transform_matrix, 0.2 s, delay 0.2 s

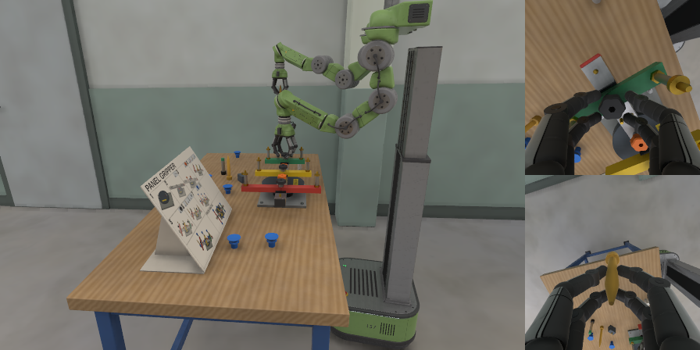R 603 -452 368, 0 0 -100, -100 7 0, 11, tips 19 -13 147, 18 13 147, -18 7 145, -18 -6 144. L 462 118 142, 0 0 -100, -91 41 0, 33, tips 19 25 147, 18 -24 147, -18 -24 146, -18 24 146. Base. Camera 171 1609 572, 25 -91 -33, -97 -25 -2
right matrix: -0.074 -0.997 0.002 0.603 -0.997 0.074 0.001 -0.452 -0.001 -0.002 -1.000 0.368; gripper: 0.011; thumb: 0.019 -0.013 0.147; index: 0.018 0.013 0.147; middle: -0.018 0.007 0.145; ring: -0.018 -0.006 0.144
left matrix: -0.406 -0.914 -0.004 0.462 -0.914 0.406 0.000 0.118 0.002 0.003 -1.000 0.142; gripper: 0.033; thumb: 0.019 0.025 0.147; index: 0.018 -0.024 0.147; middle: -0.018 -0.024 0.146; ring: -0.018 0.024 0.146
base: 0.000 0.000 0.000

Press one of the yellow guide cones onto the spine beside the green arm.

right matrix: -0.074 -0.997 0.002 0.603 -0.997 0.074 0.000 -0.452 0.000 -0.002 -1.000 0.369; gripper: 0.000; thumb: 0.019 -0.004 0.143; index: 0.019 -0.001 0.141; middle: -0.018 0.002 0.142; ring: -0.018 0.000 0.142
left matrix: 0.299 -0.954 -0.003 0.462 -0.954 -0.299 -0.005 0.117 0.004 0.004 -1.000 0.142; gripper: 0.019; thumb: 0.019 0.018 0.147; index: 0.018 -0.016 0.147; middle: -0.018 -0.016 0.146; ring: -0.018 0.015 0.146
